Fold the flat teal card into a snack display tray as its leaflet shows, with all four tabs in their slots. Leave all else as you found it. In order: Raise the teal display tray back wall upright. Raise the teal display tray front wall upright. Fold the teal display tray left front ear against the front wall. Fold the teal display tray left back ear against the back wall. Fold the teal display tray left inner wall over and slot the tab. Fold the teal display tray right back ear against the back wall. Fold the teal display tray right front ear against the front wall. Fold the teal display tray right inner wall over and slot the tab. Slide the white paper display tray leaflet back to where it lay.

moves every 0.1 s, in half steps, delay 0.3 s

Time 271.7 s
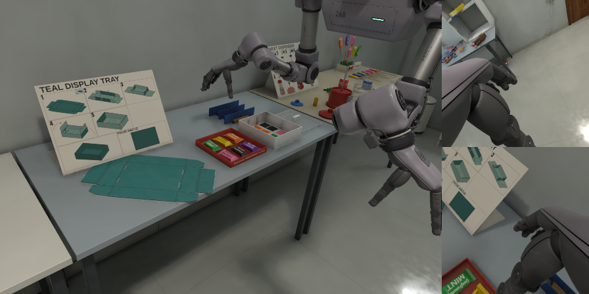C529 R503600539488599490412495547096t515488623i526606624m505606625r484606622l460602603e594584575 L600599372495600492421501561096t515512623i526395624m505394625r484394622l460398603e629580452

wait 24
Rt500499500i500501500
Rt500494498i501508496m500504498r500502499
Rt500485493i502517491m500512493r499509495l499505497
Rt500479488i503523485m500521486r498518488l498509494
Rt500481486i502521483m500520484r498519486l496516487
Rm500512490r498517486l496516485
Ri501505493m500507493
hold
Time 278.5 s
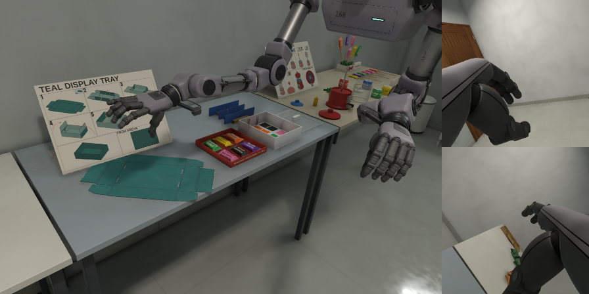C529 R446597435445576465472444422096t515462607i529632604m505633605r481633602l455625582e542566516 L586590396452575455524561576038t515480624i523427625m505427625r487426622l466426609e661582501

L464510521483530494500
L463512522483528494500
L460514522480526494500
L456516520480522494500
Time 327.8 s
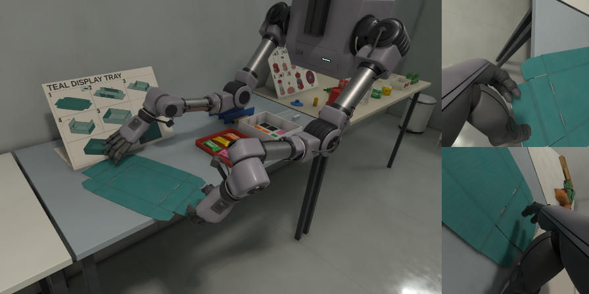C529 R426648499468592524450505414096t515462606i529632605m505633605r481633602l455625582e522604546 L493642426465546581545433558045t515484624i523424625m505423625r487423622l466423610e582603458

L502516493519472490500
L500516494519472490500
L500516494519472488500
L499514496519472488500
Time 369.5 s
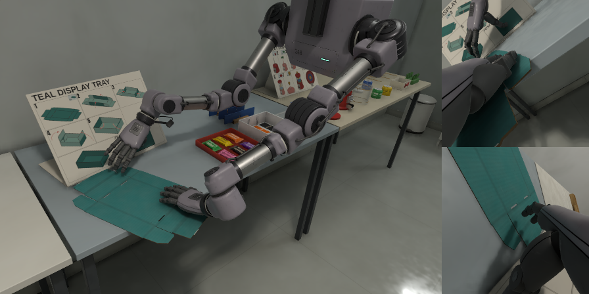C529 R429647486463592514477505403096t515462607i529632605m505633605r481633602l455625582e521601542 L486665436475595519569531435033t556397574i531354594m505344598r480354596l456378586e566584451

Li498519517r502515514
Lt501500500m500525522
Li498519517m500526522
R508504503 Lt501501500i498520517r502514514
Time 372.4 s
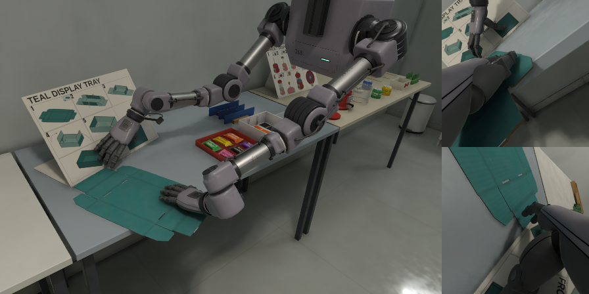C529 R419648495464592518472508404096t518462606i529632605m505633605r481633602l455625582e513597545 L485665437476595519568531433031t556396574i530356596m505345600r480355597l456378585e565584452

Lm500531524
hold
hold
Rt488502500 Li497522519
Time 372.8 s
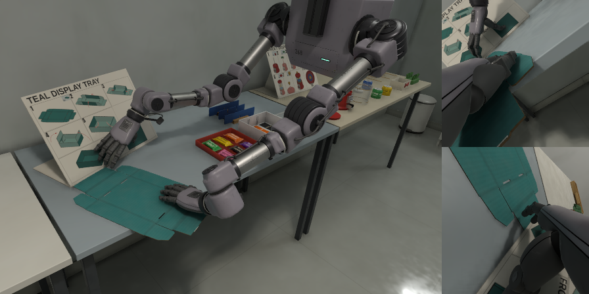C529 R419648495464592518472508404096t515462606i529632605m505633605r481633602l455625582e513597545 L485665438476595519568531433031t556396574i530355596m505345600r480355597l456378585e565584452

R505520514
R518508496 Lr502513512
R534494475t491502500
R548474454t495501500
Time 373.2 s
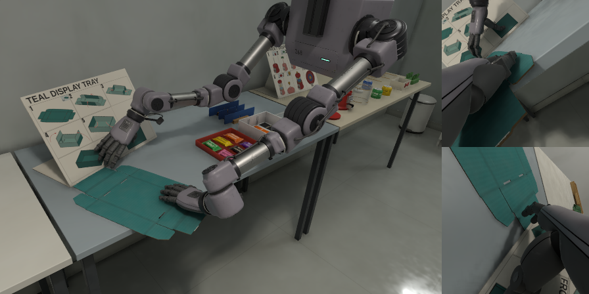C529 R419648495464591518472508404096t513462606i529632605m505633605r481633602l455625582e513597545 L485665438476595519568531433031t556396574i530355596m505345600r480355597l456378585e565584452

R551456440t503499500 L538546494i497522518m500530523e500510514
R539448446499498499500t510498500 L543544492e512532521
R513444462499504499500t510498500 L547544494486500474500m500529522e518538524
R481442483500506500500 L548546495r501510510e512528519
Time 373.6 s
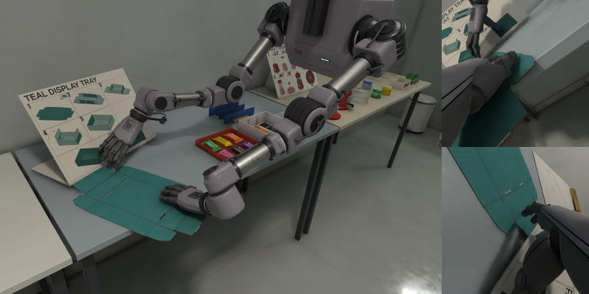C529 R425644488463592514477506403096t504464607i529632605m505633605r481633602l455625582e518599541 L485665437475595520568532434030t556396574i530357597m505346601r480356598l456378585e566585451

R456446498500508500500 L545548495486502477500r501509509
R445446503500510500500 L545548495i498519515
R456456503499508499500 L545548495m500527521r501509508
R484480501 L541548499i498518515r501508508
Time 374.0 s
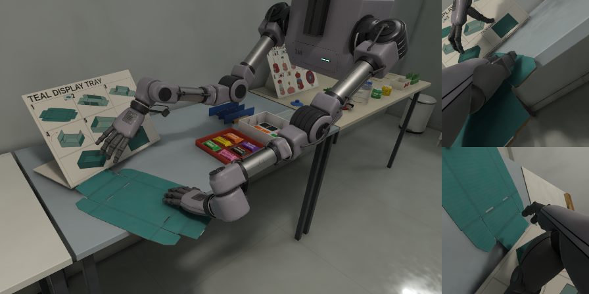C529 R423631481463592515474505404096t514463607i529632605m505633605r481633602l455625582e514591536 L489664434475595520568532434028t556396574i530358599m505348603r480358600l456378585e571591452

R506502503 Lm500526521r501507507
L534548503486502477500i498517514m500525520
Lr501507507
Lr501507507
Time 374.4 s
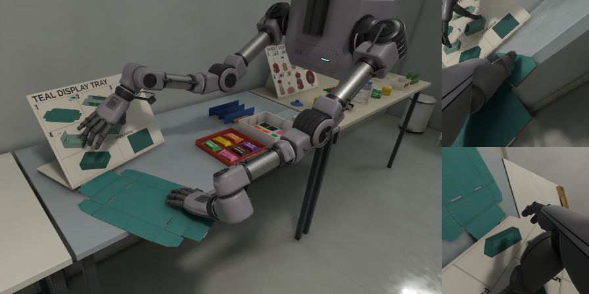C529 R415623481465592516469505405096t515463607i529632605m505633605r481633602l455625582e508584535 L491664433475595520568532434029t556396574i530358598m505347603r480357600l456378585e573593452

hold
Li498517515r501507506
R507508504 Lr501506506
hold
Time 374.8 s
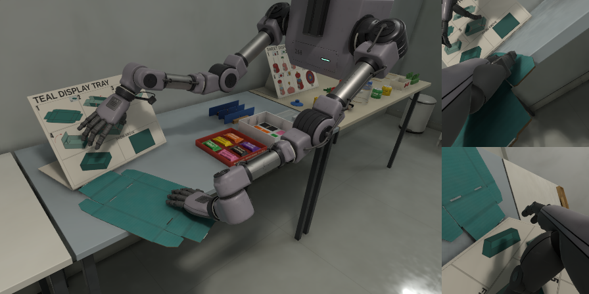C529 R415623481464592516469505405096t515463607i529632605m505633605r481633602l455625582e508585535 L491664433475595520568532434029t556396574i530358598m505347602r480357599l456378585e573592452

Li498517515
Lr501506506
hold
hold
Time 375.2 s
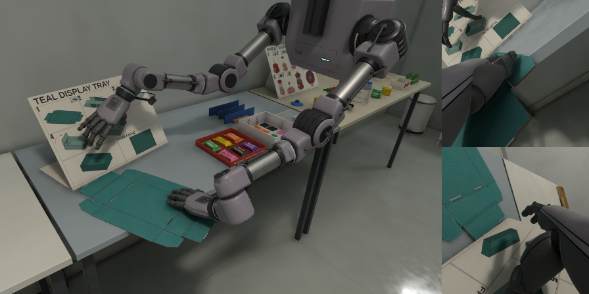C529 R415623481464592516470505405096t515463607i529632605m505633605r481633602l455625582e508585535 L491665432476595520568532434030t556396574i530357597m505346602r480356598l456378585e573592452

Li498517514r501505505
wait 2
L528544506
Li498517515
hold
Lr501504505
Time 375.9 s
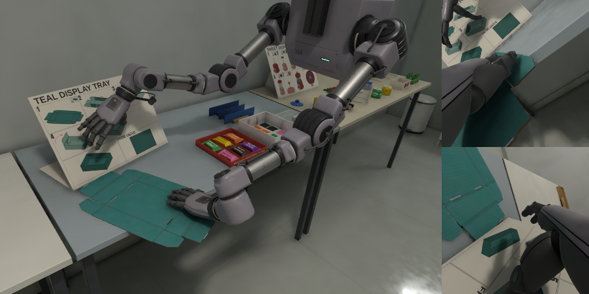C529 R415623481464592516469505405096t515463607i529632605m505633605r481633602l455625582e508585535 L491665432476595520568532434029t556396574i530357597m505346602r480356598l456378585e573592452

Li498516515
R493504513
R478504524 Lr501504504
R474504528 Li498516515m500527521r501504504
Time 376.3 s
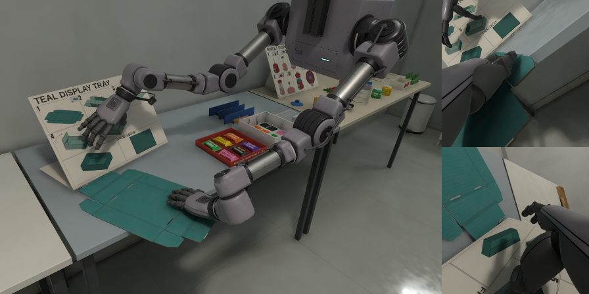C529 R415623481464592516469505405096t515463607i529632605m505633605r481633602l455625582e508585535 L491665432476595520568531434030t556396574i530357597m505346602r480356598l456378585e573592452

R478504524 Li498516514
R483500519 Li498515514
R484496521t498500500 Li498517514
R485494520 Li498516514
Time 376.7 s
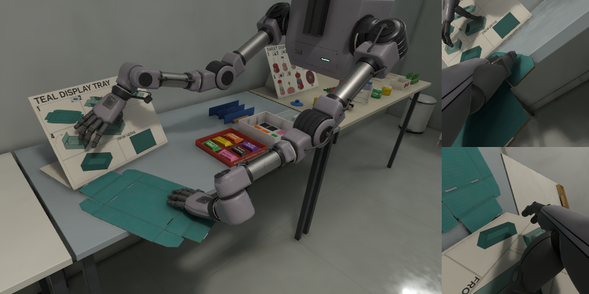C529 R410623485464592516469505405096t516462607i529632605m505633605r481633602l455625582e504581537 L492665432476595520568531434030t556396574i530357597m505346601r480356598l456378585e573592452

R485490520t495500500 Li498517515m500528522
R485488520t493501500
R488490520t492501500
R488496520t491501500
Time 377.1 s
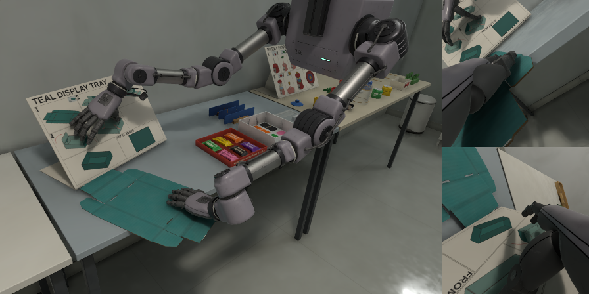C529 R406621487465592517468505405096t520462606i529632605m505633605r481633602l455625582e501578538 L492665433476595520568531433030t556396574i530357596m505346601r480355597l456378585e573592452

R485500520t490501500 Lm500529523
R484506521t489501500
R484512524t488501500
R484516524501494501500t486502500 Lm500530523
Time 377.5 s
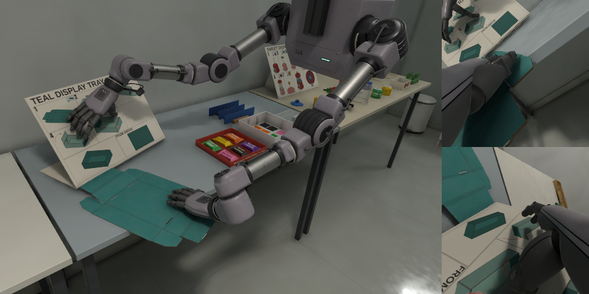C529 R403618489465592517468505406096t520462606i529632605m505633605r481633602l455625582e498575538 L492665433476595520568531433030t556396574i530357596m505346601r480355597l456378585e573592452

R490522521t487502500 Lr501505506
R495526518t488502500
Rt488502500 Li498518516
Lm500531525r501505506
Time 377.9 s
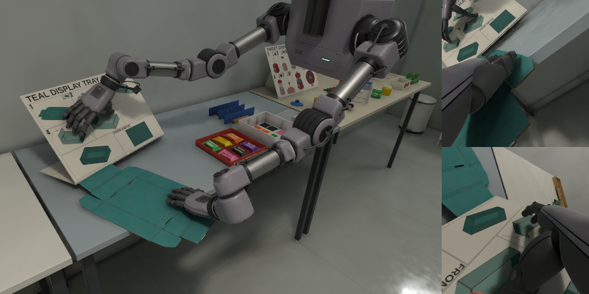C529 R400617491465592520466507406096t517461606i529632605m505633605r481633602l455625582e496571538 L491664433476595520567531433031t556396574i530356596m505345600r480355597l456378585e572592452

Li498519517
Rt491502500 Lr501505505
hold
Lr501506506
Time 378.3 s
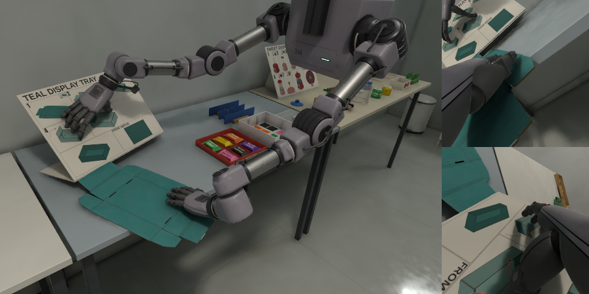C529 R399617491465591521465508407096t514462606i529632605m505633605r481633601l455625582e496570537 L491664433476595520567531433031t556396574i530356596m505344599r480354596l456378585e572592452

Rt493502500 Li497520518r501508508
Rt494502501
Rt495502501 Li497521518
Lr501508508
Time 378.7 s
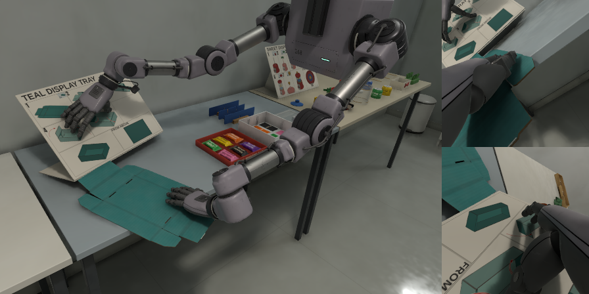C529 R399617491465591522465509407096t512462606i529632605m505633605r481633601l455625582e496570537 L491664433476595520567531433032t556396574i530356595m505344598r480354596l456378585e572592452

Rt496502501 Li497521518
Rt497502501 Li497521518r501508509
Lr501507508
Rt497502501 Li497522519r501508509
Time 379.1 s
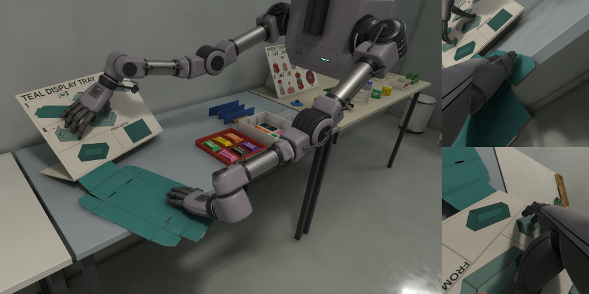C529 R399617491465591522466509407096t512462606i529632605m505633605r481633601l455625582e496569537 L490664434476595520567531433031t556396574i530356596m505344599r480355596l456378585e572592453

Rt497502501 Lr501509510
Rt498502501
hold
Li497523519
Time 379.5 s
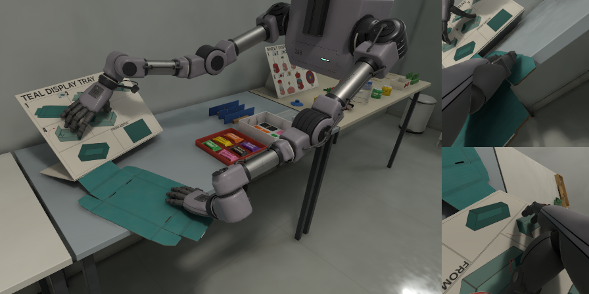C529 R399617491465591522466509406096t513462606i529632605m505633605r481633601l455625582e496569537 L490664434476595520567531433031t556396574i530356596m505344599r480354596l456378585e572592453

Rt498502502r500499501
hold
hold
hold
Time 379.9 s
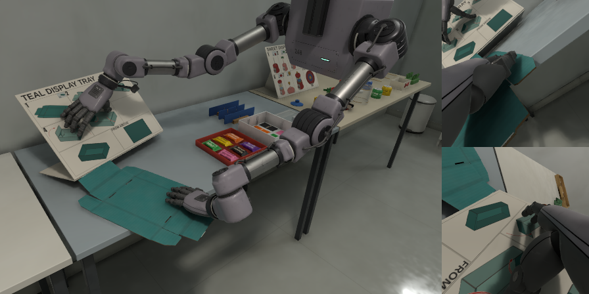C529 R399617491465591521466509406096t514462606i529632605m505633605r481633601l455625582e496569537 L490664434476595520567531432031t556396574i530356596m505344599r480354596l456378585e572592453

Li497524519
Lr501510510
hold
Rt498503502
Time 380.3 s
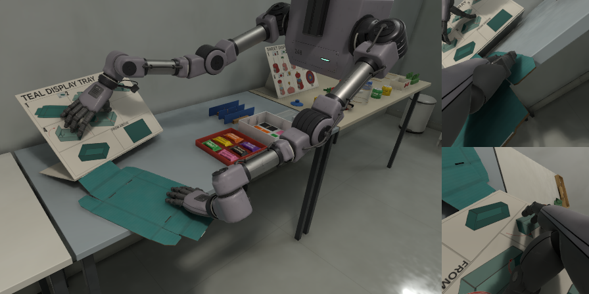C529 R399617491465591521466509406096t515462606i529632605m505633605r481633601l455625582e496569537 L490664434476595520567531432031t556396574i530356596m505344599r480354597l456378585e572592453

Lr501510510
Rr500499501
R505532517
hold
hold
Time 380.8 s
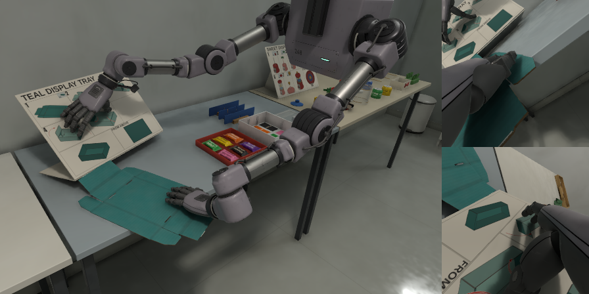C529 R399616491465591521467509406096t515462606i529632605m505633605r481633601l455625582e496569537 L490664433476595520567532432030t556396574i530357597m505345600r480355597l456378585e572592452

hold
Lr501510509
Rt498503503
R507528510r500499501
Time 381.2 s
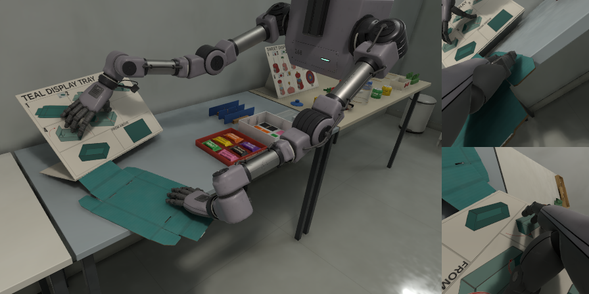C529 R399617491465591521467509406096t515462606i529632605m505633605r481633602l455625582e496570537 L491664433476595520567532433030t556396574i530357597m505345601r480356598l456378585e573592452

R511526506 Li497522518r501510509
R515526505
R518526502
R518524499 Li497521517
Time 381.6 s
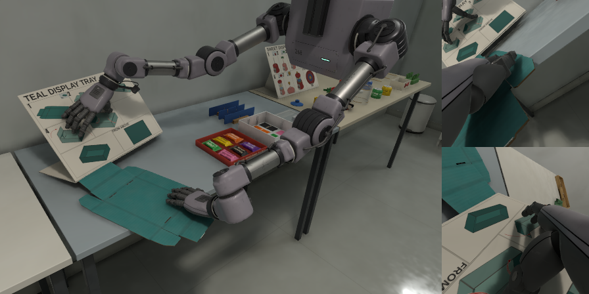C529 R400618491465591520467508406096t516462606i529632605m505633605r481633602l455625582e497571538 L491664433476595520567531433029t556396574i530358598m505346602r480357599l456378585e573592452

R518524499t496504503 Lr501509509
R518524496 Li497520517
R520522495 Lm500528521
R521522496r500500499 Lr501507507
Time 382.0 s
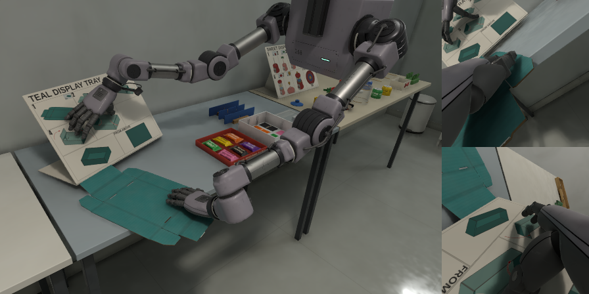C529 R402619490464591519468507406096t515462606i529632605m505633605r481633602l455625582e499575538 L491664433476595520567531433029t556396574i530358598m505347602r480357599l456378585e572592452

R521518496t500503503 Li497520516
R521516493t501503503r500501499 Lm500527521r501506507
R524514491 Li497519516
R528508489t502502502 Lr501506506
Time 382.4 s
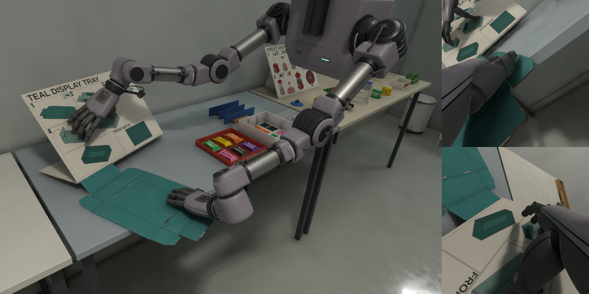C529 R405621489464592518468506405096t513463607i529632605m505633605r481632602l455625582e501578538 L491664433476595520567532433029t556396574i530358598m505347602r480357599l456378585e573592452

R533502488 Li498519515r501506506
R527502491t501498498 Li498519515m500527521r501506506
R517504495 Li498518515r501506506
Lr501505505
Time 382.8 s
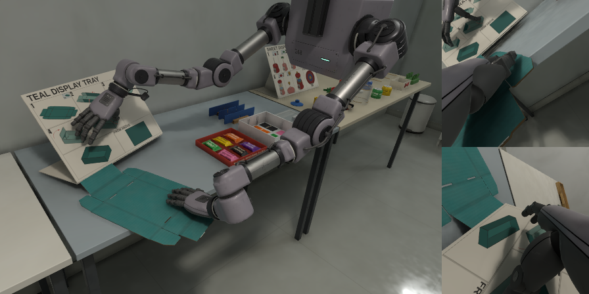C529 R409621486464592517469505405096t514465609i529632605m505633605r481633601l455625582e504582537 L491664433476595520567531433029t556396574i530358598m505347602r480356599l456378585e573592452

Rt501499499
Lr501505505
Lr501505505
Li498517515
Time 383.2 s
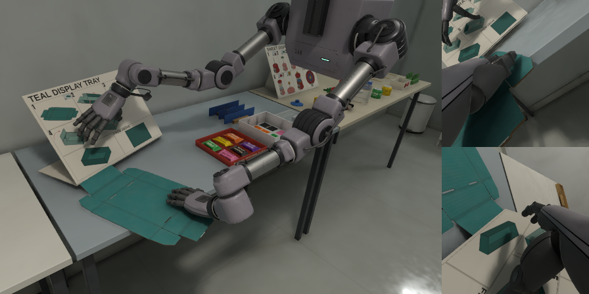C529 R410621485464592517469505405096t515463607i529632605m505633605r481633601l455625582e505582537 L491664433476595520567531433029t556396574i530358598m505347602r480356599l456378585e573592452

R508506500
Lr501504504
hold
hold
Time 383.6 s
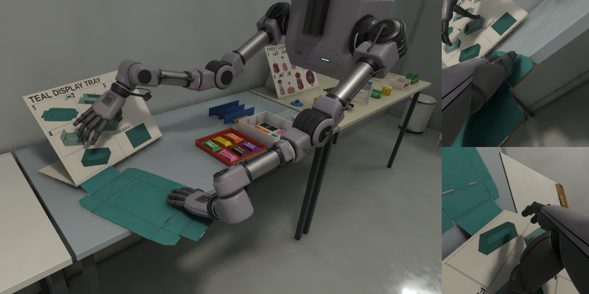C529 R410621485464592517469505405096t516463607i529632605m505633605r481633601l455625582e505582537 L491665433476595520567531433030t556396574i530357597m505346602r480356598l456378585e573592452

hold
hold
hold
Li498517515
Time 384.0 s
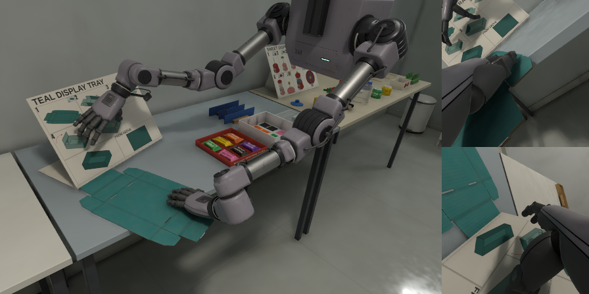C529 R410621485464592517469505405096t516463607i529632605m505633605r481633601l455625582e505582537 L491665433476595520567531433030t556396574i530357597m505346601r480356598l456378585e573592452

hold
hold
Lr501504504
hold
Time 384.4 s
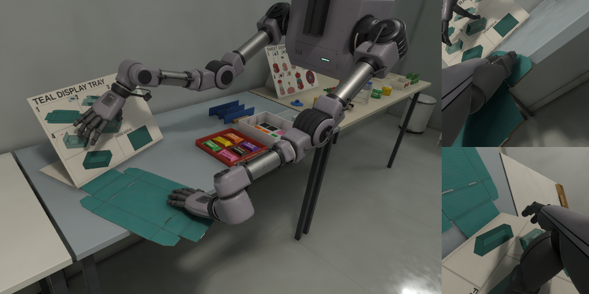C529 R410621485464592517469505405096t516463607i529632605m505633605r481633601l455625582e505582537 L492665433476595520567531433030t556396574i530357597m505346601r480356598l456378585e573592452

hold
R518530507500502500500 Lm500528522r501504505
R531554512
R539568515501504499500
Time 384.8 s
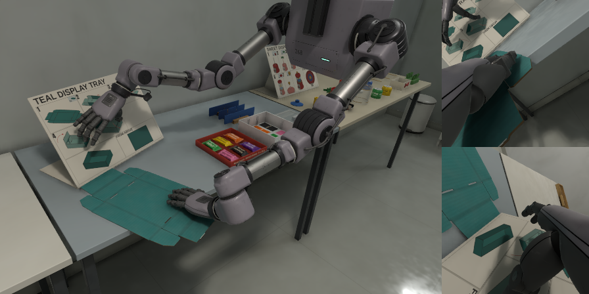C529 R410621485464592517469505405096t516463607i529632605m505633605r481633601l455625582e505582537 L492665433476595521567531433030t556396574i530357597m505346601r480356598l456378585e573592452

R536564515 Li498516515
R532562513500504500500 Lr501504504
R529556513
R520540512 Li498516514
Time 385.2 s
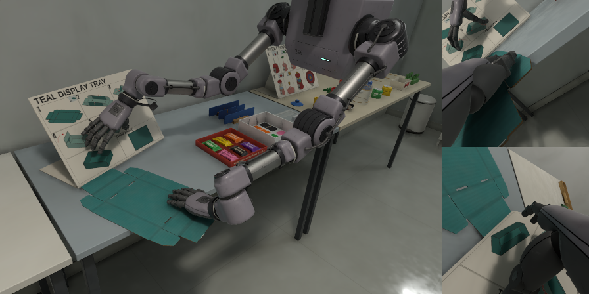C529 R416633487465592518467505406096t516463607i529632605m505633605r481633601l455625582e511591539 L492665433476595521567531433030t556396574i530357597m505346601r480356598l456378585e573592452

R510528510 Li498515514
R505522509 Lm500529522r501503504
R505520509 Li498516514
L530544502i498515514
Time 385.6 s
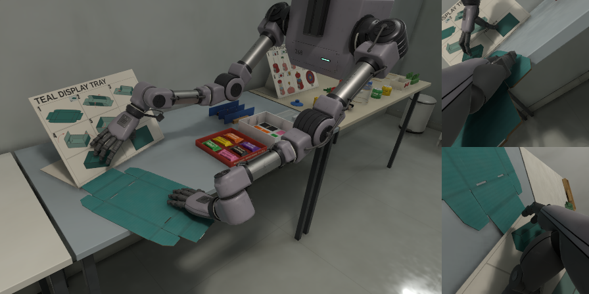C529 R419641489464592518466505406096t516463607i529632605m505633605r481633601l455625582e514595541 L492665433476595521567532433030t556396574i530357597m505346601r480356598l456378585e573592452

Rt499500500 L538544499r501503503
R507510507499500499500t498500500 L544544497i498516514r501504504
L547544494i498515514r501504504
Rt497500500r500499501 L548544490i498516514
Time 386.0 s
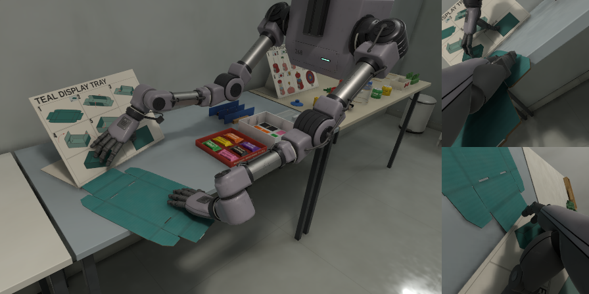C529 R419643489465592519465506406096t517462606i529632605m505633605r481633601l455625582e514595541 L493665432476595520567531433030t556396574i530356597m505346601r480355597l456378585e574594452

Rt496500500r500498502 L550542488
Rt495501500 L550542488i498517515
Rr500497503 L547544491r501505506
Rt494501500 Li498518516r501505506
